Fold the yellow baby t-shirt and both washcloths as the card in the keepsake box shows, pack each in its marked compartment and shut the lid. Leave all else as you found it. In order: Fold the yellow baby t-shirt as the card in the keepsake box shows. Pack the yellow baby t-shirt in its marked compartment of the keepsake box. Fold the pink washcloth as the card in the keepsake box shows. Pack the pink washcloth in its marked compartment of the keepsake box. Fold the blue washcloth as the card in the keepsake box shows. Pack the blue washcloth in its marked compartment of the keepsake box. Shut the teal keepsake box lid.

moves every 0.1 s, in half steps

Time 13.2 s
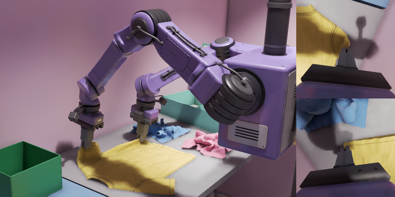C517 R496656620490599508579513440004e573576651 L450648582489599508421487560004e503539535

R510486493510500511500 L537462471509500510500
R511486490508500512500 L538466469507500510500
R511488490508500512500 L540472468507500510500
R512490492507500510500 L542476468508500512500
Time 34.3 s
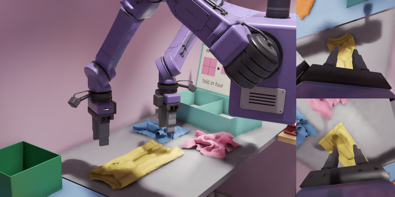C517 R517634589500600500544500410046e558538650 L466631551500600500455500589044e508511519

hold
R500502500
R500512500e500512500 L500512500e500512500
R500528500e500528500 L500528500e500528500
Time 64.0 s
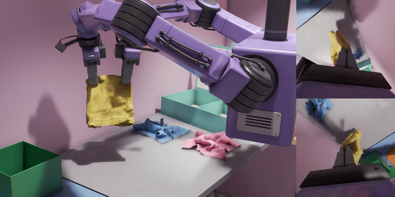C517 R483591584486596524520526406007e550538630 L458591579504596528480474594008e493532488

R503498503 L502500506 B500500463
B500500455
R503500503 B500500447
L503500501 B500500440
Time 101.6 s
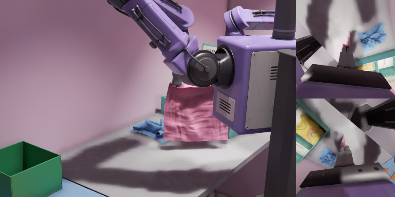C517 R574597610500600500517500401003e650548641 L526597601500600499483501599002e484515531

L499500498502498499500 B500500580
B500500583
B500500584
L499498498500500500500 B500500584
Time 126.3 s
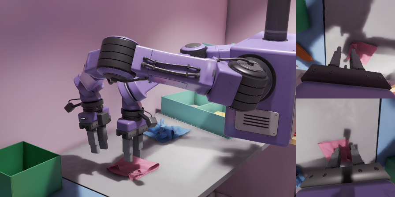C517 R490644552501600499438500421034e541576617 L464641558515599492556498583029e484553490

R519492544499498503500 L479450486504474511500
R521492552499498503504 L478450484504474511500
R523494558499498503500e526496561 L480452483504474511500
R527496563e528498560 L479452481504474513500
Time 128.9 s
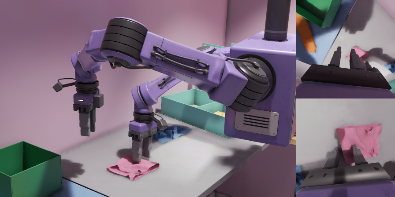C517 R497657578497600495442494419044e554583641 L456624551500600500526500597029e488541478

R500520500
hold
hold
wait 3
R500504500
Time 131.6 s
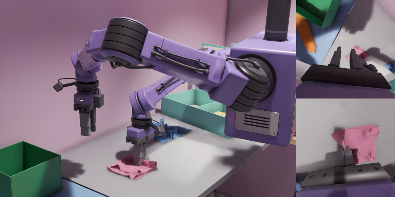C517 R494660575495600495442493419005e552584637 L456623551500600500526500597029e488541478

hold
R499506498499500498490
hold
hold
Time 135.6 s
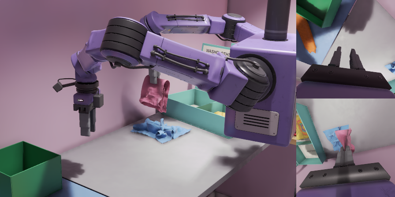C517 R508604634506600506430509429004e582554663 L456624551500600500526500597029e488541478

hold
hold
hold
hold
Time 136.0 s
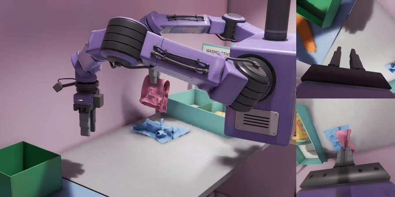C517 R508604634506600506430509429004e582554663 L456624551500600500526500597029e488541478

hold
hold
hold
hold
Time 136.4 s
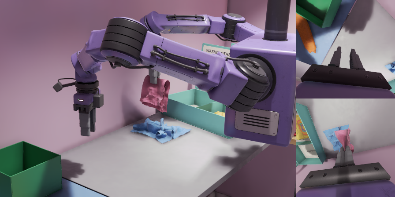C517 R508604634506600506430509429004e582554663 L456624551500600500526500597029e488541478

hold
hold
Re499492498
Re502468493
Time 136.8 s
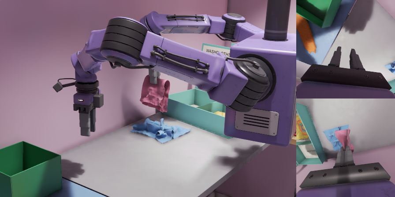C517 R508604634506600506430509429004e582554663 L456624551500600500526500597029e488541478

R499498498e505446488
Re504426480
R501498497e505422475
Re505422471
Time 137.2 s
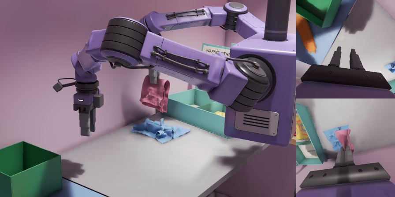C517 R508604633506600506430509429004e582544660 L456624551500600500526500597029e488541478

Re503422465
Re500424460
Re498426454
hold
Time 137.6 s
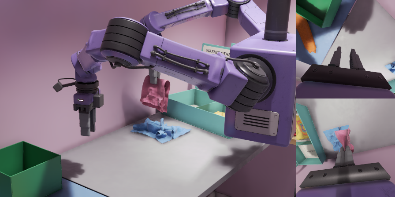C517 R508604633506600506430509429004e583531654 L456624551500600500526500597029e488541478

hold
hold
hold
hold
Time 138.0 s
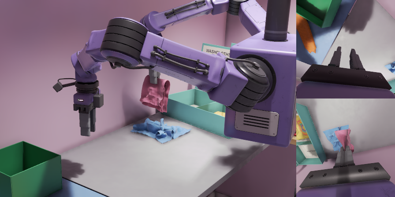C517 R508604633506600506430509429004e583528652 L456624551500600500526500597029e488542478

hold
R500500500
hold
R501500516
R503498535502502499500
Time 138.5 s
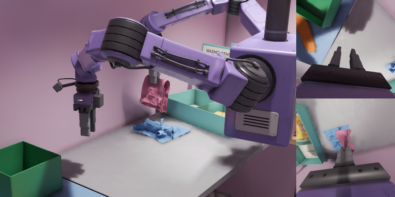C517 R508604633506600506430509429004e583529652 L456624551500600500526500597029e488542478

R508496563501502497500
R511496585503502497500
R517496599503504497500
R521498605505504496500
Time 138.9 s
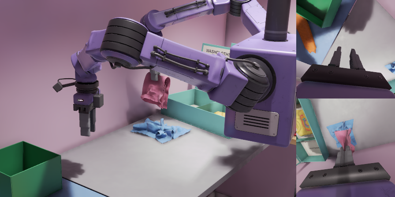C517 R509604646508599507429510430004e586530654 L456624551500600500526500597029e488542478

R527498603505504496500e530516522
R530498600e530518522
R536500598503504497500e533520523
R537500595503504497500e531518519
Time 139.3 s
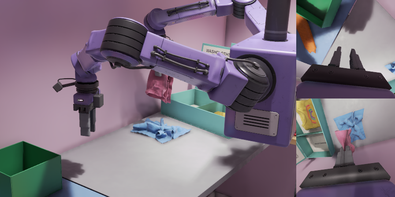C517 R513604661509599508428512432004e591533658 L456624551500600500526500597029e488542478

R540498592505504496500e531516517
R543498589505504496500e531516517
R549498585505504496500
R552500584505504496500
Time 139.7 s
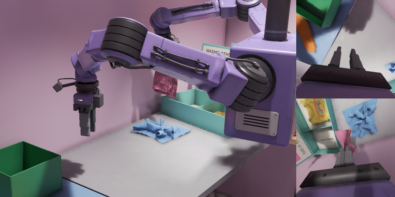C517 R520603678511599511427515434004e596535661 L456624551500600500526500597029e488541478

R556500583504504494500
R562502581506502494500
R567502577506502492500e540520514
R576506572508500491500
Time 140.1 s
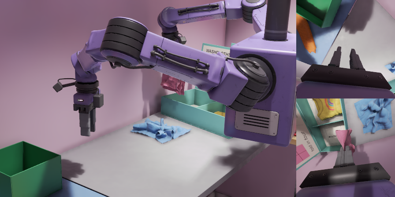C517 R530604692514598513426519435004e602538663 L456624551500600500526500597029e488541478

R582510570508500491500
R585514567510500491500
R584518563509500489500
R580520560509500489500
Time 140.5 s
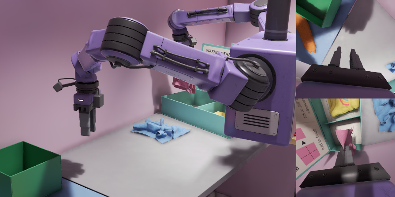C517 R543606703519597518427526436004e611541666 L456624551500600500526500597029e488541478

R575526556508500491500e543534509
R568534554506500492500
R562550549504500494500
R557564547504500494500
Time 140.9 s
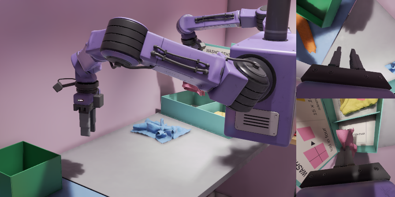C517 R555611713524595521429531437004e618547667 L456624551500600500526500597029e488541478

R546568538
R534560527503500497500
R520540517
hold
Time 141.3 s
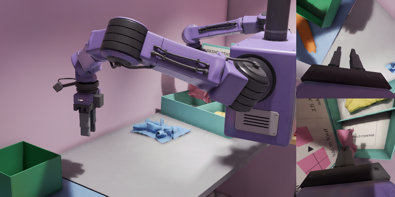C517 R561621718525594522429534438004e620551668 L456624551500600500526500597029e488541478

R503506503502500499500
hold
hold
hold
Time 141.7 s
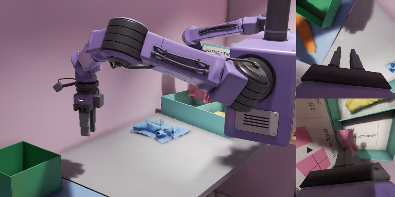C517 R562622719526594523429534438004e620551668 L456624551500600500526500597029e488541478

hold
hold
hold
hold
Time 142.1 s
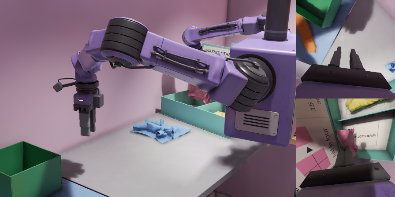C517 R562622719526594523429534438004e620551668 L456624551500600500526500597029e488541478

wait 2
R499500498
Re491480497
Re483462493
Re475448489
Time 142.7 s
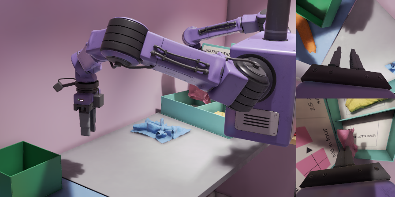C517 R562622719526594523429534438004e619549667 L456623551500600500526500597029e488541478

Re472446486
Re472448484
hold
hold
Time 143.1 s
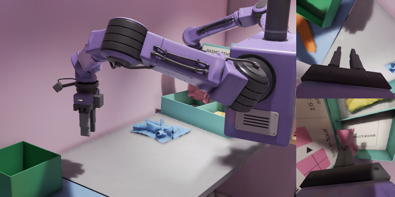C517 R562622719526594523430535438004e615541665 L456624551500600500526500597029e488542478

hold
hold
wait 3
R507502508
R514508518501500497500
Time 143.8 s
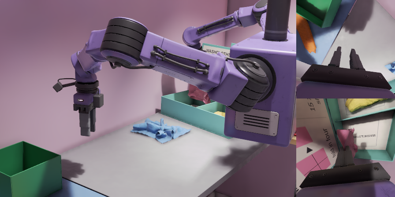C517 R562622719526594523429534438004e614540665 L456624551500600500526500597029e488541478

R519514527
R521522531503502497500
R516528524503502497500
R512532517504500494500
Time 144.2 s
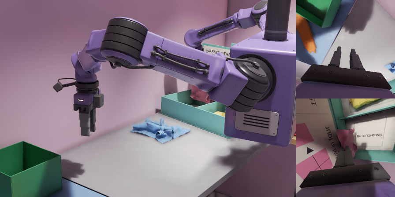C517 R565625723527593524430536439004e613542666 L456624551500600500526500597029e488541478

R504536507506500494500
R498538501506500494500
R491536492504500494500
R485532486503500497500
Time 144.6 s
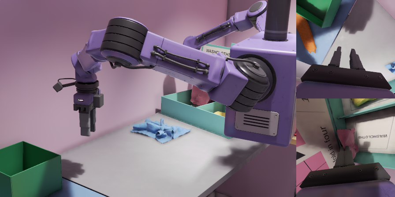C517 R565631724530592526431540440004e609543666 L456624551500600500526500597029e488541478

R477526480
R471522476502500499500
R468522472e475506500
R468524472498500501500
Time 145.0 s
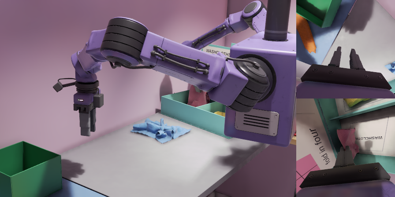C517 R561636720531591528431542440004e604544666 L456624551500600500526500597029e488542478

R471526474497500503500
R471528476496500506500
R471528476496500506500
R473528475494500506500
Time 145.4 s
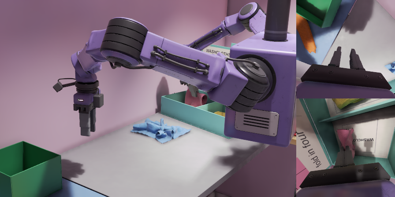C517 R556640717530592526431540440004e601545666 L456624551500600500526500597029e488542478

R473528475494500506500
R473530475494500508500
R471530476494500508500
R472532478493500511500
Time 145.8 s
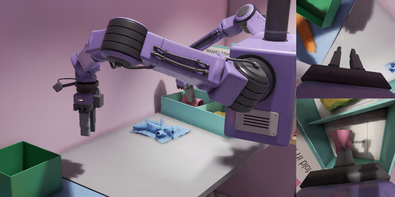C517 R551645712526594522429534438004e598547666 L456624551500600500526500597029e488542478

R474532477491500511500
R474532477490500514500
R474532477488500514500
R474530479488500514500
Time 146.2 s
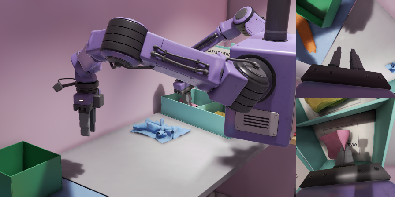C517 R547650709521596518427527437004e597550667 L456624551500600500526500597029e488542478

R477526482489500512500
R485520486492500509500
R491510490496500506500
hold
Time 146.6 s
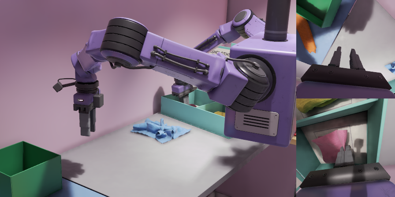C517 R544654706514598512426519435004e597552667 L456624551500600500526500597029e488542478

R499500498499500503500
R500500500
hold
hold
hold
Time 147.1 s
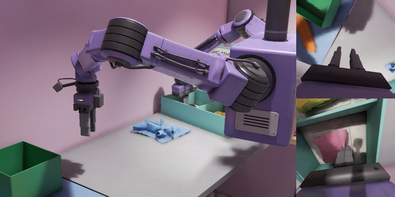C517 R544655705513598511426517435004e597552667 L456624551500600500526500597029e488542478

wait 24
R500500500500500500514
hold
hold
hold
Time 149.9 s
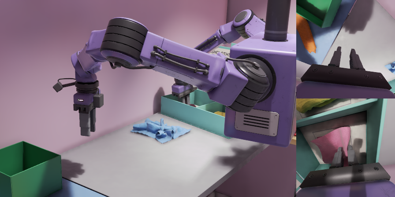C517 R544655705513598511426517435018e597552667 L456624551500600500526500597029e488542478

hold
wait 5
R491500490496500506500e512510505
R479500481490500514500e519512507
R471492476483500520500
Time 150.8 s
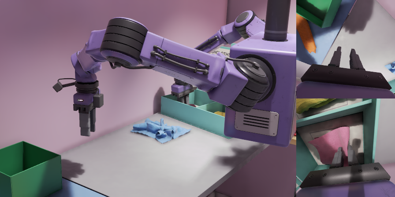C517 R542655704509599508425512435018e599553668 L456624551500600500526500597029e488542478

R471480474482500523500
R479464480485500518500
R487448487
R494438496
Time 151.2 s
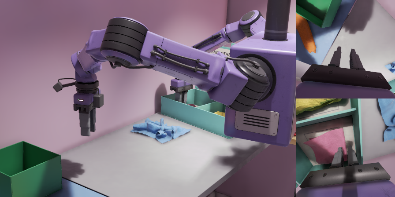C517 R538649701500600500425500434018e604553668 L456624551500600500526500597029e488541478

R497434499498500501504
R497434499
R497434497500500500503e518480496
R494436496e515480495
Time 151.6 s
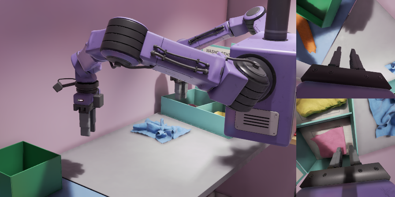C517 R538638700500600500425500434025e607549668 L456624551500600500526500597029e488541478

R493440492e513482496
R489446487e504480494
R488452481499500498505e504482494
R483456472
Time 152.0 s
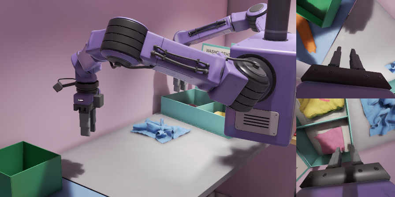C517 R536629698500600500425500434030e609546667 L456624551500600500526500597029e488541478

R478458463500500500503
R475462454
R471466450
R474476452
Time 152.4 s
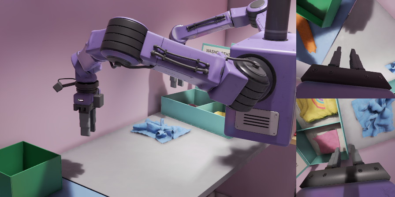C517 R533623692500600500425500434033e608542666 L456624551500600500526500597029e488541478

R479484461
R488492476
hold
R499498496
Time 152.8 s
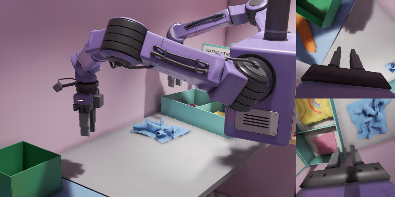C517 R530621687500600500425500434033e607539665 L456624551500600500526500597029e488541478

hold
hold
hold
R498500494500492500500 L506500506500494500500
R496502487500484500500 L513502515500488500500
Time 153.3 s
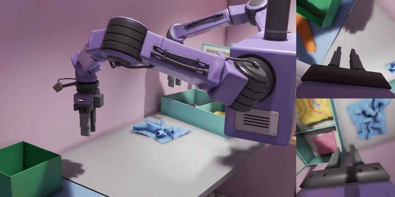C517 R530621686500600500426500433033e607539665 L457624551500600500524500597029e488541478

R492504475500472500500e499508503 L523502524500480500500
R490506468500462500500e499508503 L527504531500476500500
R490506461500458500500e499508503 L531504536500472500500
R489506459500456500500e497508503 L531506538500470500500
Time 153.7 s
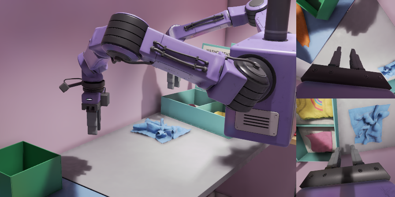C517 R528622681500600500441500419033e607540665 L461624556500600500511500599029e488540482

R489506459500454500500 L533506538500470500500
R489506459500454500500 L533506538500470500500
R487504460500454500500 L533506538500470500500
R487506460500456500500 L533506538500470500500
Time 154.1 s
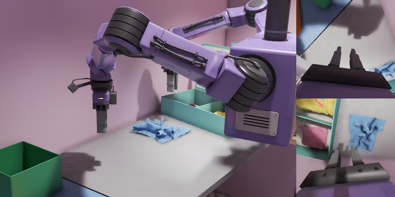C517 R526623674500600501465500406033e606541665 L466625563500600499493501600029e489537488

R487506460500456500500 L533506538500470500500
R489506459500456500500 L533506538500470500500
R489504459500454500500 L533504538500472500500
R489504459500454500500 L533504538502470499500
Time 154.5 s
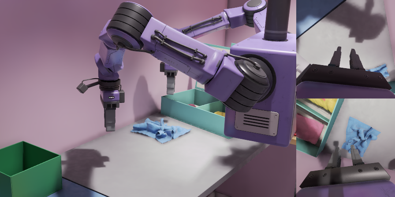C517 R524624668500600501490501401033e604541665 L472626569500600499476501597029e490535495

R487506460500454500500e488508502 L533504538502470499500e509494535
R487506460500456500500e488510502 L531506538500470500500e510496537
R487506460498456501500 L533506538500470500500
R489506459498456501500 L533506538500472500500
